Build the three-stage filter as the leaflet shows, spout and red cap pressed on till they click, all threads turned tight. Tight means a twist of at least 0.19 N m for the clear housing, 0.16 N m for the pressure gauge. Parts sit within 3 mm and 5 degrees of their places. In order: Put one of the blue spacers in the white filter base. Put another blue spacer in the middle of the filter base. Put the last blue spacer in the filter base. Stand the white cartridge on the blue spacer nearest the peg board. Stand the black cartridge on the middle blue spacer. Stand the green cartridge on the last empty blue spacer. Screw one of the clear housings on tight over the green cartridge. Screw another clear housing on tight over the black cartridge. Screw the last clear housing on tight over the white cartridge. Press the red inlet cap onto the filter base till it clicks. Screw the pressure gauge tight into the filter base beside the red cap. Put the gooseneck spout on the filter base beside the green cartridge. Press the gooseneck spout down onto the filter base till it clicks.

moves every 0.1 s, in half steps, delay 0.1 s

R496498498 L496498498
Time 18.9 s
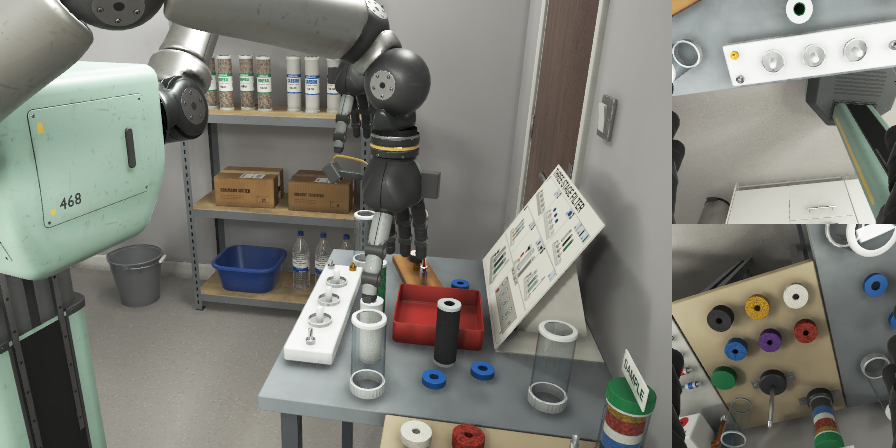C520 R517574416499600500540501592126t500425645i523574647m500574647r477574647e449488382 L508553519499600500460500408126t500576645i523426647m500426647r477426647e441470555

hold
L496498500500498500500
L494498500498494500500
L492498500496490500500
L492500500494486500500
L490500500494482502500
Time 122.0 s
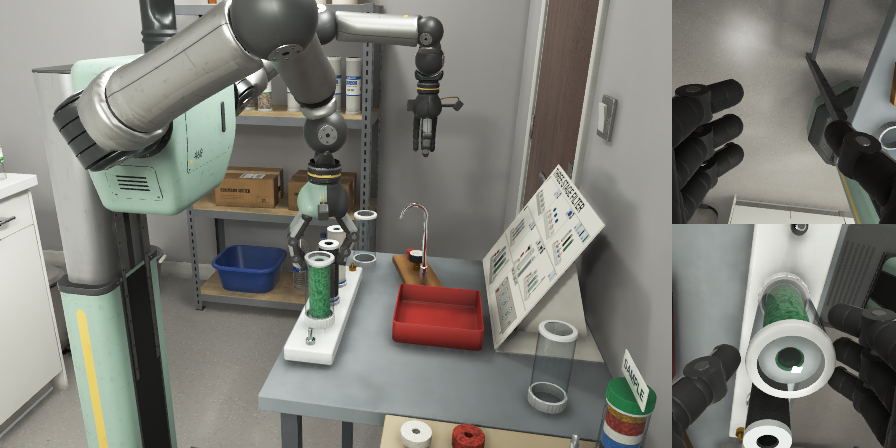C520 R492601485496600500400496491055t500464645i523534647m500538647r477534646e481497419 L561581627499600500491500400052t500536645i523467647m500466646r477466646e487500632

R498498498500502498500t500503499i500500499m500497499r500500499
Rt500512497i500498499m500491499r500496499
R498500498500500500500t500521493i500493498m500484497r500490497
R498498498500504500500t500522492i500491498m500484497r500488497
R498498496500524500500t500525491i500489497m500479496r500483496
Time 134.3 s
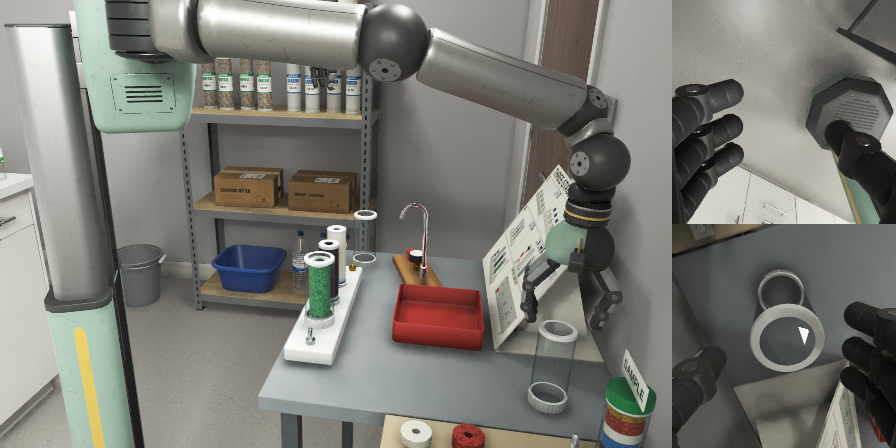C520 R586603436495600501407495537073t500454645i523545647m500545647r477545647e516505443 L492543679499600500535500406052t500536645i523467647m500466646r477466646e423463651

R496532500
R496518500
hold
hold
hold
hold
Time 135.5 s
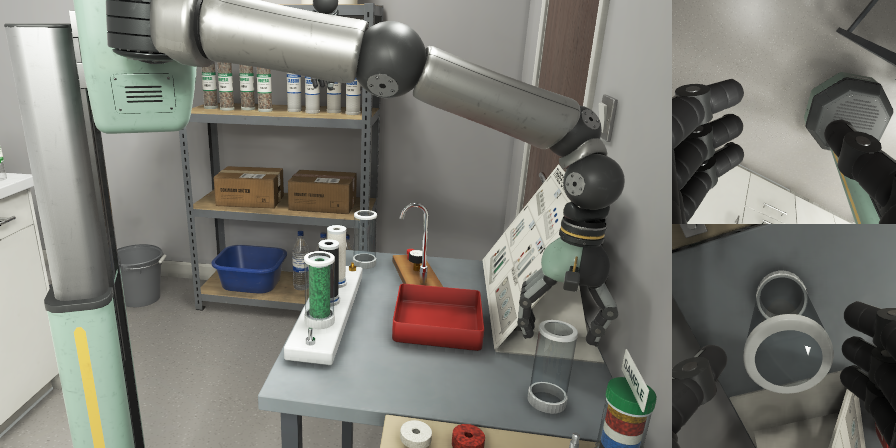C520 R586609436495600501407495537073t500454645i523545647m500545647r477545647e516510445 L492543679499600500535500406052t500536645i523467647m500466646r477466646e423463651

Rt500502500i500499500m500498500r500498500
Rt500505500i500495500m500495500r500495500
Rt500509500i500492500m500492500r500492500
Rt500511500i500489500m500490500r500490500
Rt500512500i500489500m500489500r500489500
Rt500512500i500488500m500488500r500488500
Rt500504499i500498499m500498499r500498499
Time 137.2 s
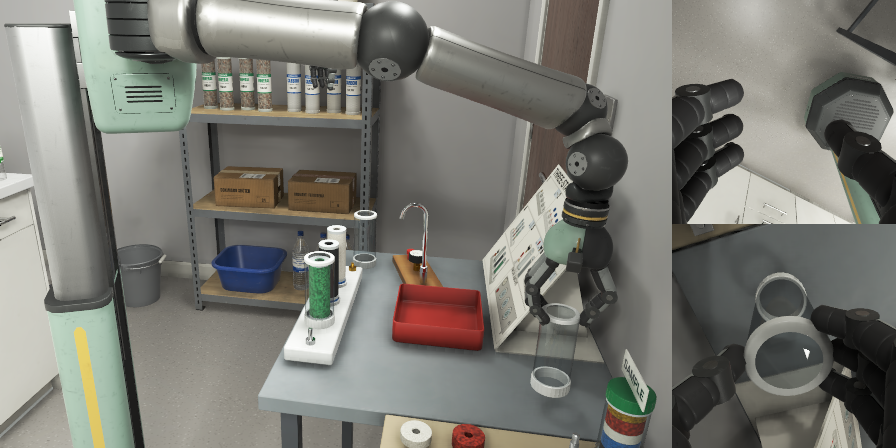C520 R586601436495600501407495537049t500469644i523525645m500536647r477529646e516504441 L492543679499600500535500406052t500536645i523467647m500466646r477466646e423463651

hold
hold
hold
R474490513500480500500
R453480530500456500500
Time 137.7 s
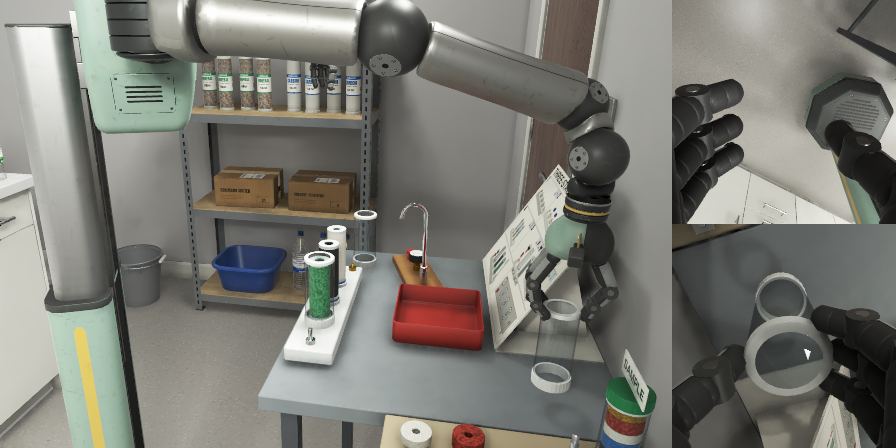C520 R586600436495600502407495537049t500469644i523525645m500536647r477529646e516503441 L492543679499600500535500406052t500536645i523467647m500466646r477466646e423463651

R435468544500436500500e480458431
R422462555500422500500e476462437
R414458565500408500500e476460449
R408456571500400500500e479452465
R400456575498396502500
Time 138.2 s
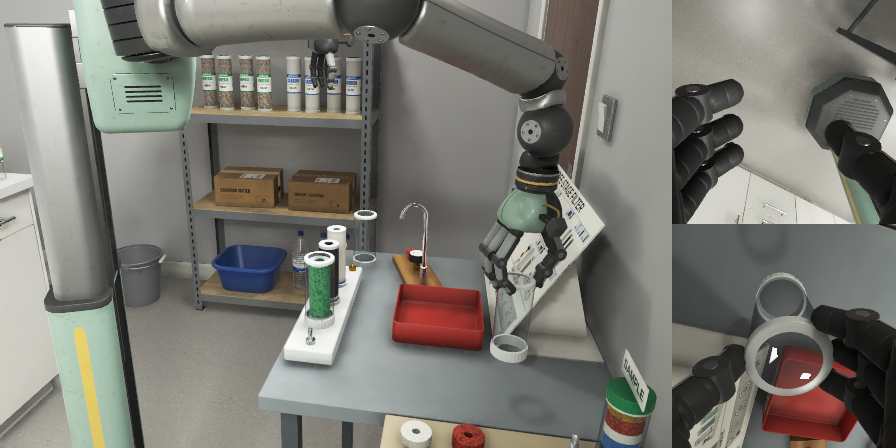C520 R569592449496600498403496476049t500469644i523525645m500536647r477529646e509490422 L492542678499600500535500406052t500536645i523467647m500466646r477466646e423462651

R400452575498396502500
R398454573500396502500
R398454573500394502500
R400454573500394500500e496458514
R400454573500396500500e499456522
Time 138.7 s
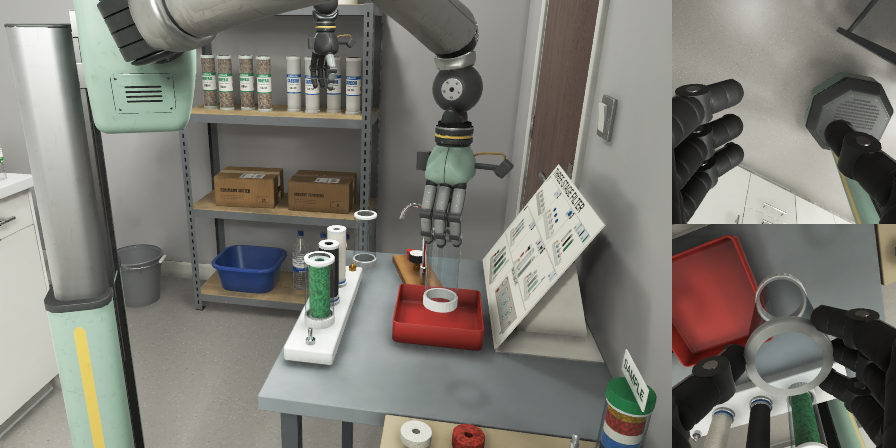C520 R543580469499600495467495406049t500469644i523525645m500536647r477529646e505479417 L492543679499600500535500406052t500536645i523467647m500466646r477466646e423463651

R400454573500394502500e503460532
R402456571500396502500e503458538
R400456573500396502500e505458546
R400456571500396500500e506460554
R402464569500396500500e506462560
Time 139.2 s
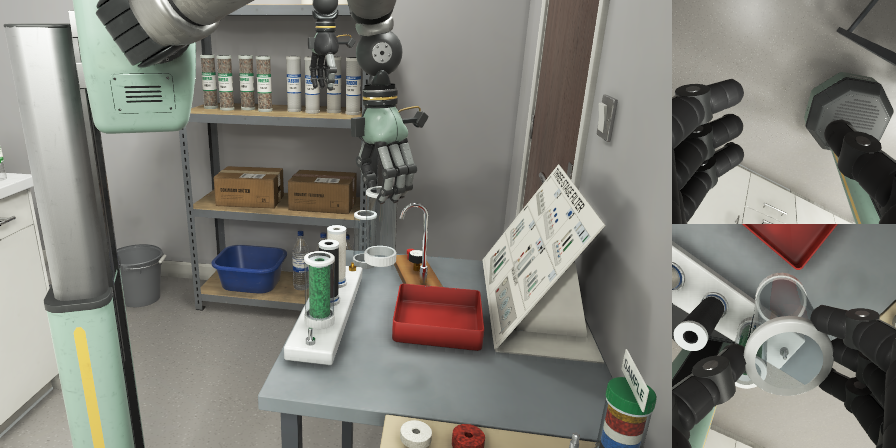C520 R517568490505600496561494421049t500469644i523525645m500536647r477529646e505467426 L492543679499600500535500406052t500536645i523467647m500466646r477466646e423463651

R404474569500398502500e508468570
R422492557500418502500e510482564
R449512536500448502500
R474518515500474502500
hold
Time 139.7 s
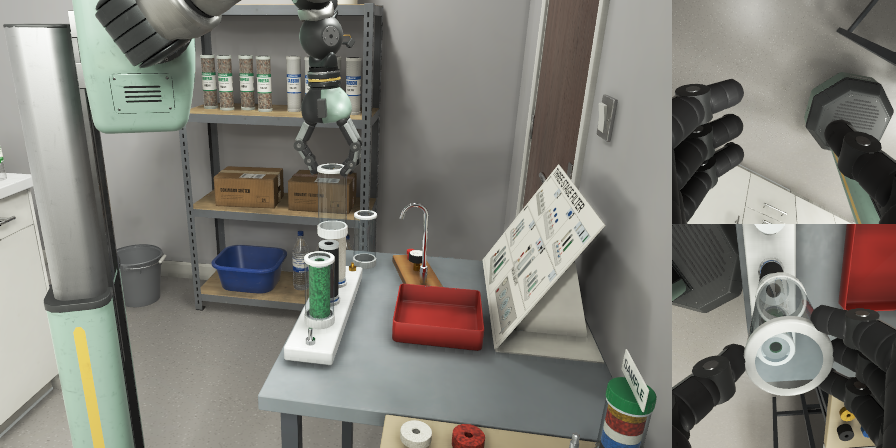C520 R495564507506600500599494490049t500469644i523525645m500536647r477529646e507460442 L491543679499600500535500406052t500536645i523467647m500466646r477466646e423463651

R498500496502498500500
R498498496502500500500
hold
R496508498
R496526498498502502500
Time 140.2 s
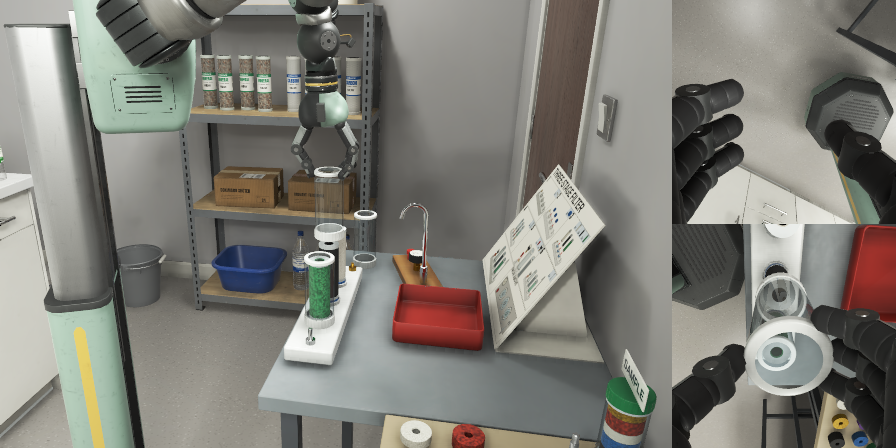C520 R495565507506600501600495494049t500469644i523525645m500536647r477529646e508460443 L492543679499600500535500406052t500536645i523467647m500466646r477466646e423463651

R498544496
R500558496
R500566496
R498566496
R498566498e519546519
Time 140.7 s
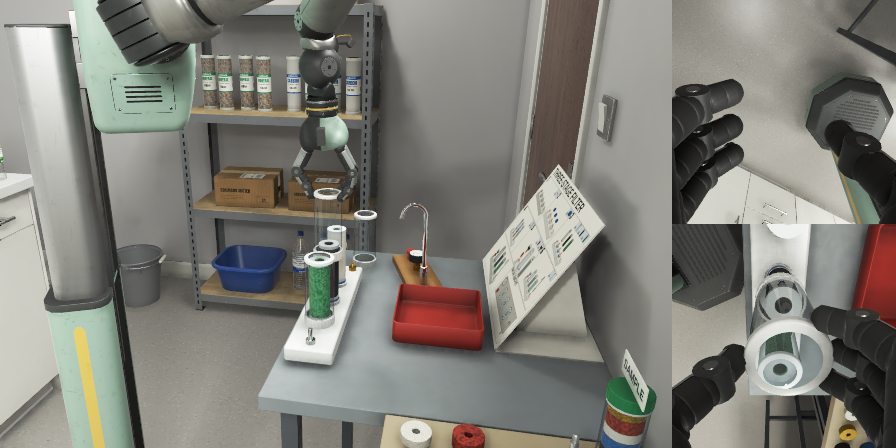C520 R494578507504600500600496493049t500469644i523525645m500536647r477529646e512469447 L492543679499600500535500406052t500536645i523467647m500466646r477466646e423463651

R498566498e515546522
R498562496e513544518
R498550498
R498534496
R498512496
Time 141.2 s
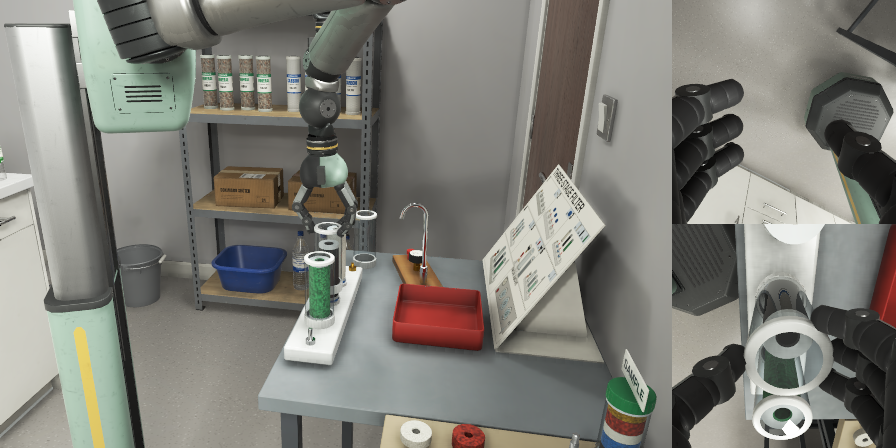C520 R494595507504600500600496493049t500469644i523525645m500536647r477529646e516481452 L492543679499600500535500406052t500536645i523467647m500466646r477466646e423463651

hold
hold
R498498498
hold
hold
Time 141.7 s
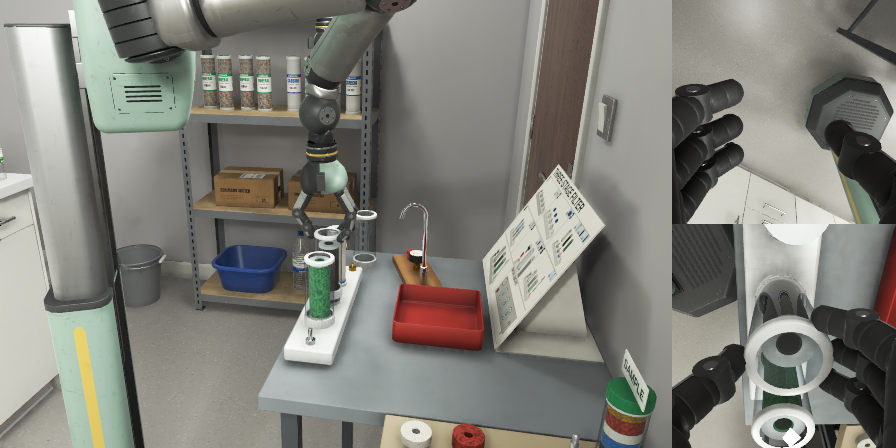C520 R494597507505600500600495493049t500469644i523525645m500536647r477529646e517483452 L491543679499600500535500406052t500536645i523467647m500466646r477466646e423463651

R502500498
R504500496
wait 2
R498498498
hold
R496502498
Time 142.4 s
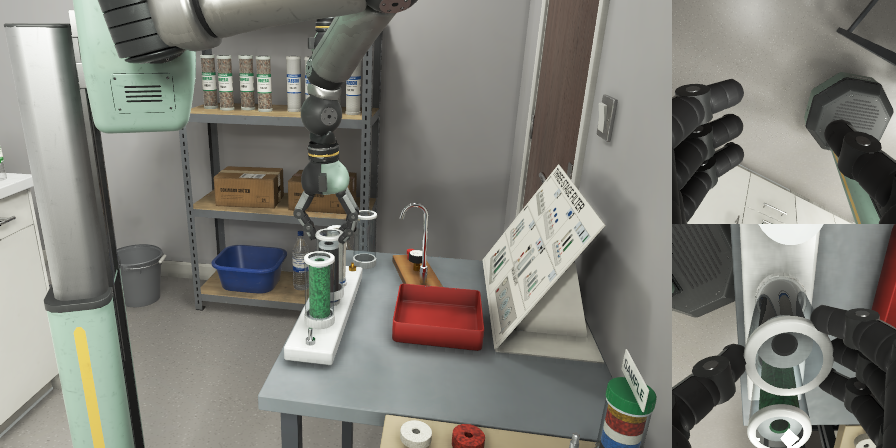C520 R495597507504600500600496493049t500469644i523525645m500536647r477529646e517483452 L492543679499600500535500406052t500536645i523467647m500466646r477466646e423463651

R496506498t500524493i500491498
R496510496
R498510496
R498510496
R498510498
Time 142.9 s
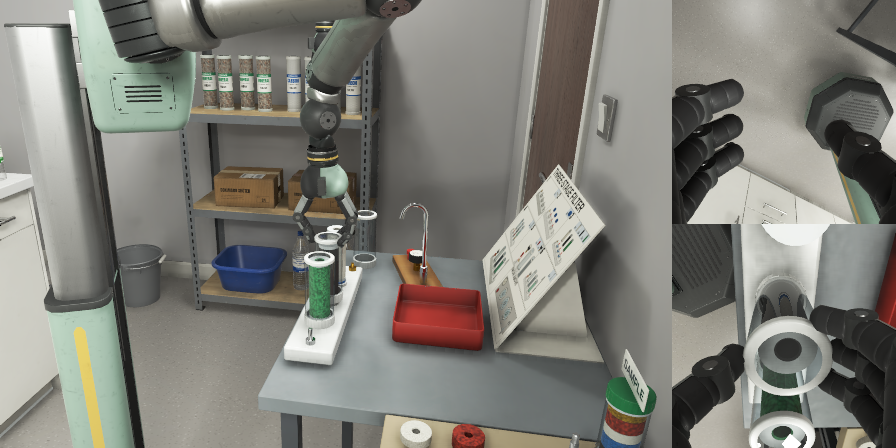C520 R495599507504600500600496493049t500468644i523524645m500535647r477528646e517484452 L492543679499600500535500406052t500536645i523467647m500466646r477466646e423463651

R498498498
hold
hold
hold
hold
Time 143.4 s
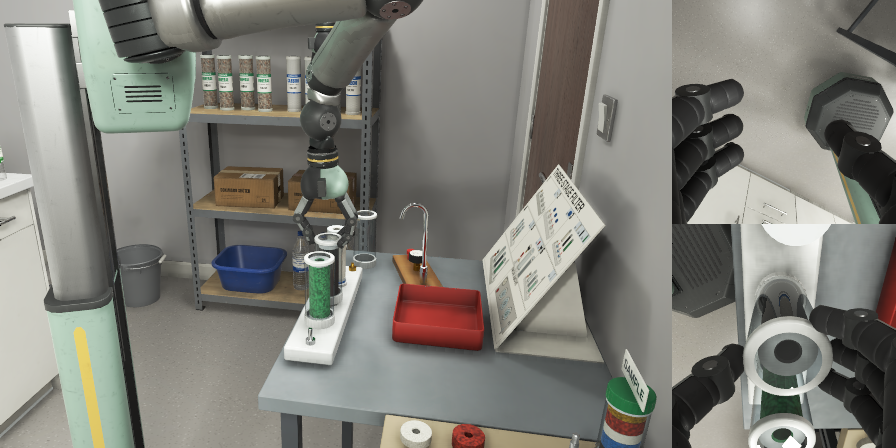C520 R495599507504600500600496493049t500468644i523524645m500535647r477528646e517485452 L492543679499600500535500406052t500536645i523467647m500466646r477466646e423463651

hold
R500500498500528500500
R500500500502558500500
R502500500502586500500
R502500500500604500500
R504500500500610500500e502510506
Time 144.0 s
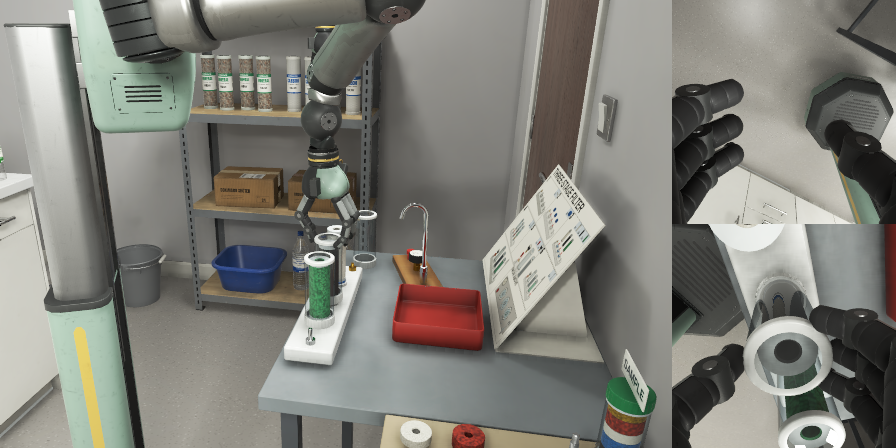C520 R495600507504600499590496456049t500468644i523524645m500535647r477528646e517487452 L492543679499600500535500406052t500536645i523467647m500466646r477466646e423463651

R504500500500614500500
R504500498502614500500
R504500498502612498500
R504500498500614500500
R506500496500614500500e500512488
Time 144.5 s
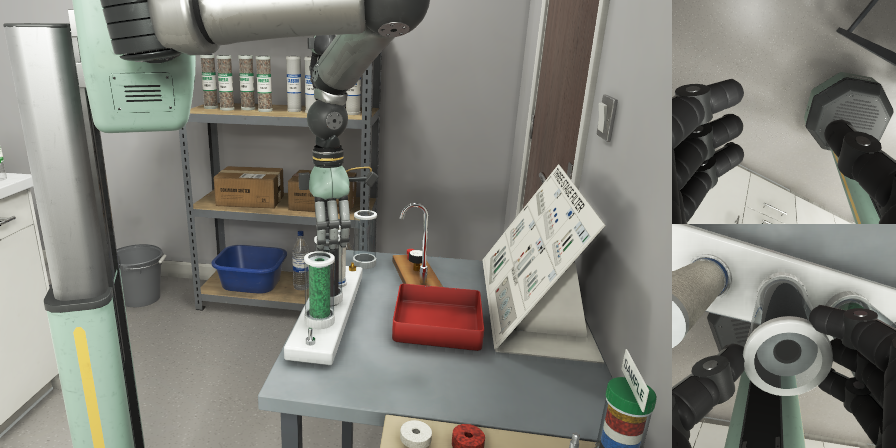C520 R496600507501600496506495400049t500468644i523524645m500535647r477528646e518491451 L491543679499600500535500406052t500536645i523467647m500466646r477466646e423463651

R506500496502612500500
R504500494502614498500
R502500494502616498500
R502500494502612500500e497516476 Le504500498
R502500494502612500500
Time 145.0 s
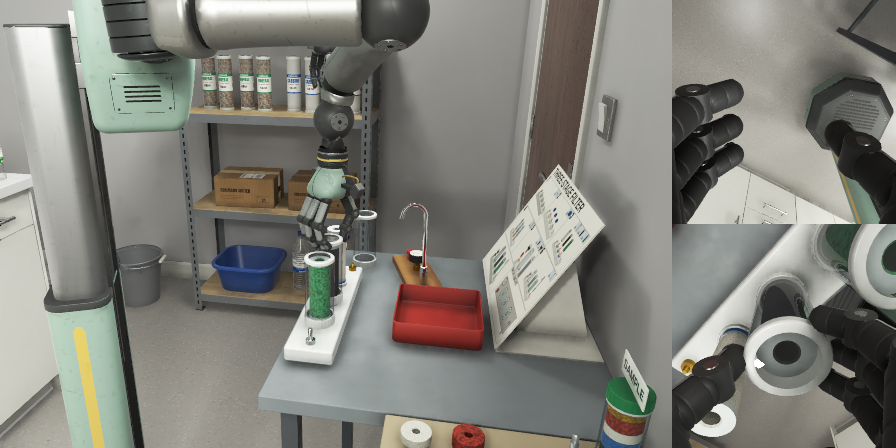C520 R496600506497600497416495446049t500469644i523524645m500535647r477528646e517496445 L491543679499600500535500406052t500536645i523467647m500466646r477466646e423463651

R502500492500614500500
R500500492500614500500
R500500492500614498500e495516478
R498500494502614498500e495510480
R498502494502612498500e498502486
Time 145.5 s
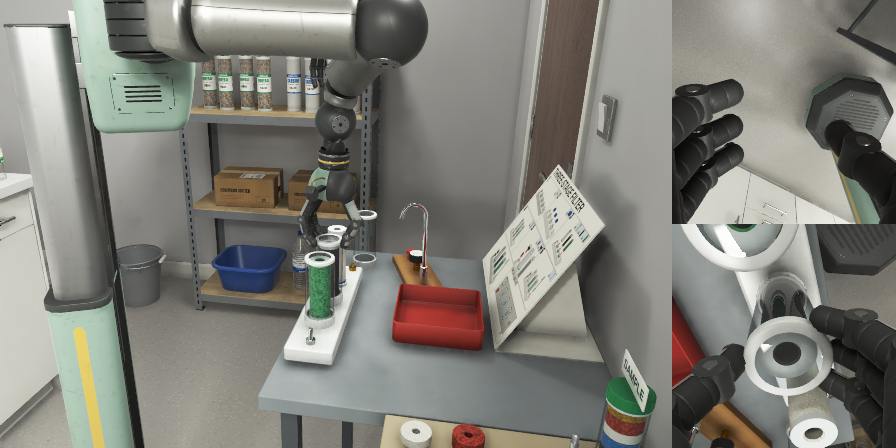C520 R496600506495600501412495547049t500469644i523524645m500535647r477528646e516500439 L491543679499600500535500406052t500536645i523467647m500466646r477466646e423463651

R498500494500614500500e500490498
R498500494500614500500
R496502496500612500500e500508500
R496500496500614498500
R498500498500614498500e507490516
